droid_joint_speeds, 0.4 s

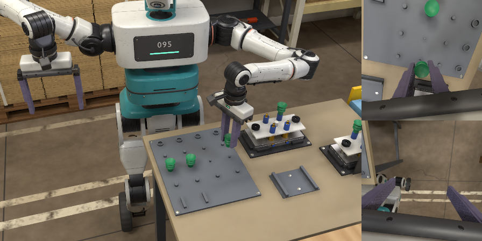R joints -12 126 31 105 -52 95 -150, 370 -348 256, 0 0 -100, 0 -100 0, 128. L joints 83 45 -73 116 -90 102 8, 402 178 76, 1 -1 -100, -88 -47 0, 32. Torso joints 337. Base. Camera 1365 -159 991, -76 14 -64, 17 99 1

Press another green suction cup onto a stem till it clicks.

[0.00, 0.00, 0.00, 0.00, 0.00, 0.00, 0.00, 0.00, 0.13, 0.70, 0.15, 0.17, 0.25, 0.12, -0.14, 0.83, -0.002, 0.000, 0.000, 0.000]
